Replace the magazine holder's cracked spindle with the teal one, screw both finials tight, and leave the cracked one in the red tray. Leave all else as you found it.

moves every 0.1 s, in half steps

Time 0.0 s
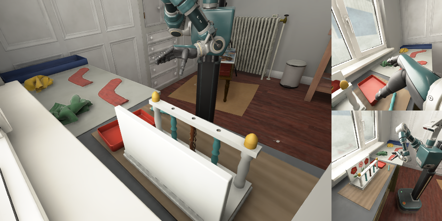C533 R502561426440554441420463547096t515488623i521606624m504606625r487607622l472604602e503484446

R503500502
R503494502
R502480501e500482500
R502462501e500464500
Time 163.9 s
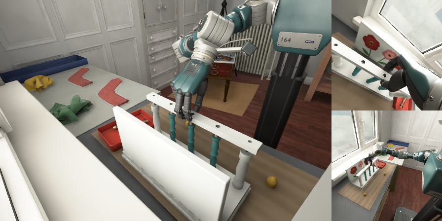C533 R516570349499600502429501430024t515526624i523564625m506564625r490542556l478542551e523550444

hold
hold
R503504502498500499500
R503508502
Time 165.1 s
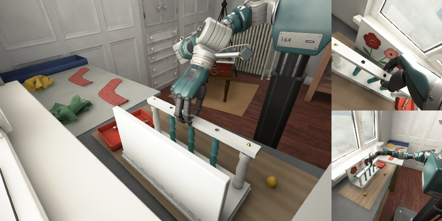C533 R516574349500600500429500430024t515526624i523564625m506564625r490542556l478542551e524551446

R503518500
hold
hold
R504506501
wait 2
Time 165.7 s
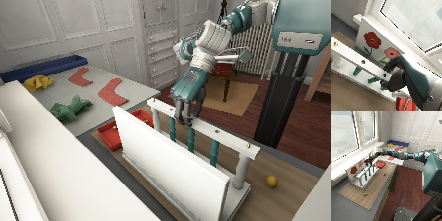C533 R516575349500600500429500430023t515526624i523564625m506564625r490542556l478542551e524552446

R504504501
R504502501t501511498i500495499m500495498r500501500
Rt500504499i500498499m500498499r500501500
R503502500t500499500i500501500m500501500r500499500
Rt500499500m500501500r500499500
Rt500499500i500502500m500502500
Rt500498500i500503500m500503500
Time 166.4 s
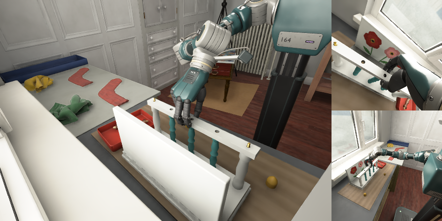C533 R516575349501600500429501430028t515523624i524566625m506566625r490542556l478542551e524552446

Rt500495500i500507500m500507500r500500501l500499501
Rt500492500i500509500m500509500r500498503
Rt500495500r500499506l500499504
Rt500499500l501497505
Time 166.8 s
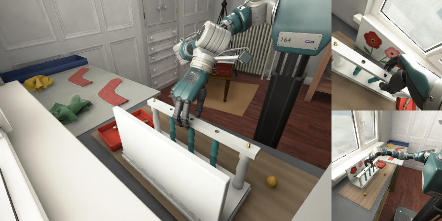C533 R516575349500600500429500430043t515517624i524575625m506575625r490540561l478540553e524552446

Rt500501500r500500503l501499506
Rr500500502
Rr500500502l500501503
Rr500500502
Rr500500502
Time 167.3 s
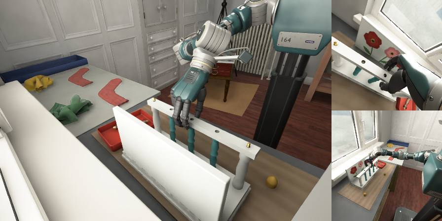C533 R516575349500600500429500430043t515518624i524575625m506576625r490540564l478540559e524552446

R504494501r500500502l501499501
R504478501
R506458499t500503500i500498500m500498500
R520444493492500504500i500499500m500499500l500500499e493478490
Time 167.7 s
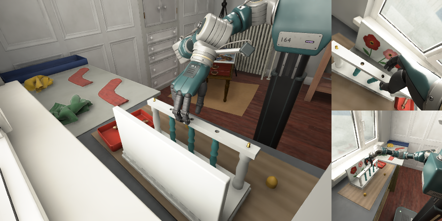C533 R517570349500600500429500430041t515519624i524575625m506575625r490540566l479539560e524551445

R541444486484500508500t501508499i500497500m500496499r500500498l500501498
R560456480475500514500t500501500i500500501m500499500r500499500l500501500
R572472474469500514500t500505500i500497500m500497500r500500499l500500499
R580484470468502516500t499497501i500499500m500500501r500500501l500500501
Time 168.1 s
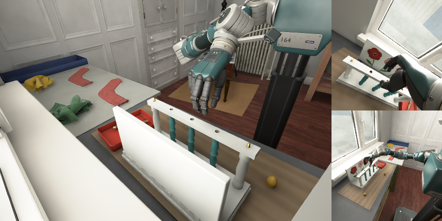C533 R528562344491598481429481432033t515524624i524572626m506572625r490540565l478539559e524551444

R583490467469502514500
R591504463476500512500t500497500
R593522460487500508500e531530453
R587546461502500501500e535524444
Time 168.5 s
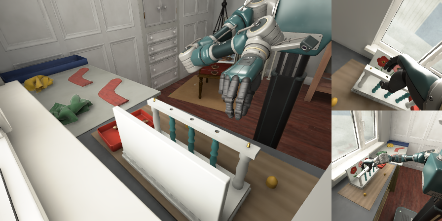C533 R546564336485593467431466436037t515521624i524572625m506573625r490540566l478540560e530558436

R575564464515500494500
R567576465524500488500
R563580467528500486500
R563582467530500487500
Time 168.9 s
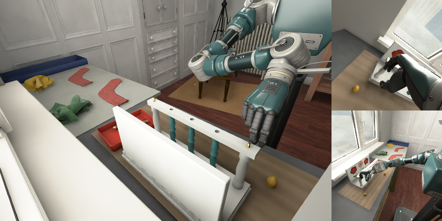C533 R560580329492598484429483432037t515521624i524572625m506573625r490540566l478540560e538562424

R561582469527500488500
R555584474524500488500e544516458
R543582480520500490500e537516471
R525568486512500494500e526516485
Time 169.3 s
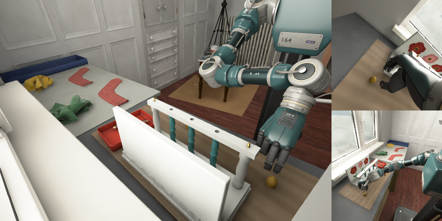C533 R570597325499600500428500430037t515521624i524572625m506573625r490540566l478540560e548566415

R512552494e516516499
R504528501
hold
hold
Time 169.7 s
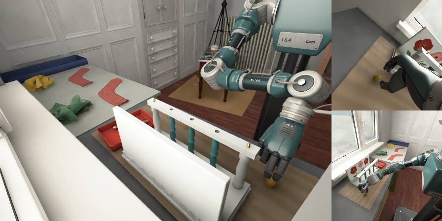C533 R571602325500600501428500430037t515521624i524572625m506573625r490540566l478540560e550568415

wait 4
R500500500
hold
hold
R503500500
hold
R503502500
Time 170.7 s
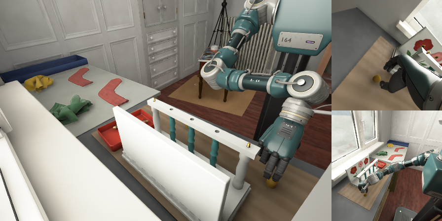C533 R570602324500600501428500430037t515521624i524572625m506573625r490540566l478540560e550568415

R504518501
R506536502
R506546502
R504544501
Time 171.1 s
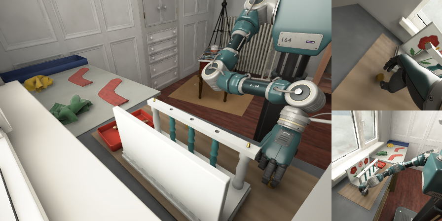C533 R571609325500600501428500430037t515521624i524572625m506573625r490540566l478540560e551571416

R504538501
R503530502
R502516501
hold
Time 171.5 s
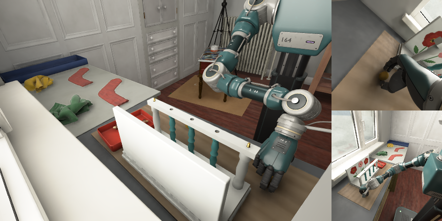C533 R571614325500600501428500430037t515521624i524572625m506573625r490540566l478540560e552573418

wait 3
Rt500503500i500499500m500498500
R503500500t500507499i500497499m500496499r500500499l501500499
Rt500505500i500495500m500495500r500500501l501500500
Rt500504500m500495500r500500501
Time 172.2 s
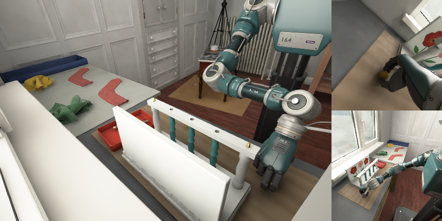C533 R571614325500600501428500430028t515526624i524569625m506569625r490540566l479540559e552573418

Ri500497500m500496500
Rt500503500i500495500m500495500
Rt500503500m500495500
Rt500499500i500498500m500495500
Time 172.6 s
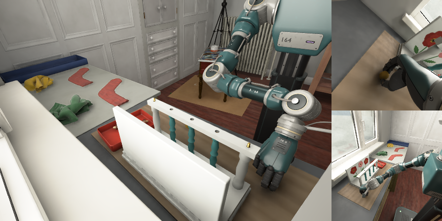C533 R571614325500600501428500430022t515527625i524565626m506563626r490540567l479540560e552573418

Rt500503499m500499499r500500499
Rt501512497i499495499m500497498r500500497l500500498
Rt501516496i499494499m500496498
Ri499494498m500494498r500500497l500500497
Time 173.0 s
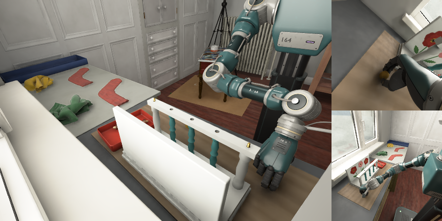C533 R571614325500600501428500430020t515529624i524565626m506563625r490540564l479540558e552573418

Ri499492498m500493498r500500497
Rr500500497l501500498
Rt502514496i499492498r500500497l501501498
Rm499493497r500500497l501501498
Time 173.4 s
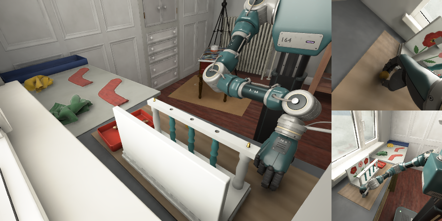C533 R571614325500600501428500430020t515529624i524564626m507563625r490540560l479540555e552573418

Rl500500498
R502486501t502515496r500501497l500500498
R502464501i499492497l500500498
R500436500500494500500t502516495e480472490
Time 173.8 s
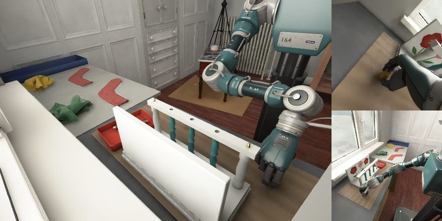C533 R571611325500600501428500430019t515529624i524564625m506562625r490541558l479540553e552572417

R496416499499484502500m500493497r500501499l500501499
R490410500496476502500t502517495i498491498m500492497l500501499
R487418500496468502500t502517495r499501499
R487424500494464501500t502518495i498490497r499501499l500501499
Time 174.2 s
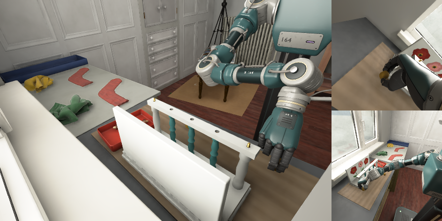C533 R569595325499600499440498420019t515529624i524564626m506562625r490542557l478541551e545565417

R487428500494464501500
R486430499494464501500r500501499e461462515
R487428498494464501500t502519494e464460515
R487432498494462501500e468462516
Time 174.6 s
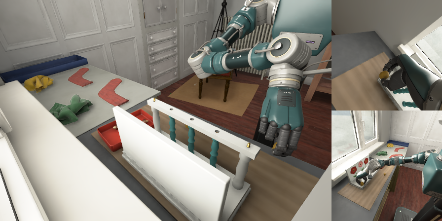C533 R565578324499600494466494406019t515529624i524564625m506562625r490543556l478542551e537558420

R487440500494462501500
R487450500494464501500
R487456500494464501500
R486464499494464501500
